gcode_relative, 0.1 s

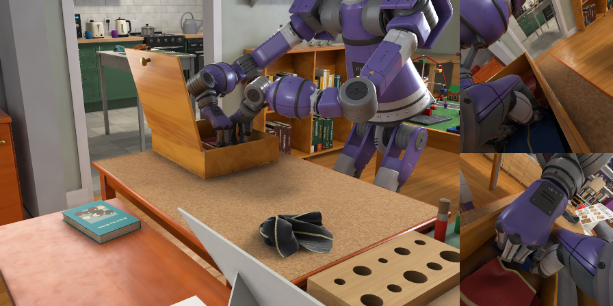R 479 -158 817, 0 0 -100, 0 100 0, 0, tips 15 37 125, 21 52 126, 4 52 126, -12 47 122. L 405 -158 816, 0 0 -100, 0 100 0, 0, tips 14 -38 125, 21 -51 126, 3 -50 126, -12 -47 122. Base. Camera 1254 1000 1239, -54 -78 -30, -82 57 -1

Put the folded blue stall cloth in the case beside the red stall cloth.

T1 G91 G1 X-0.2 Y-2.0 Z-1.4
T2 G91 G1 X-0.4 Y-1.5 Z-2.1
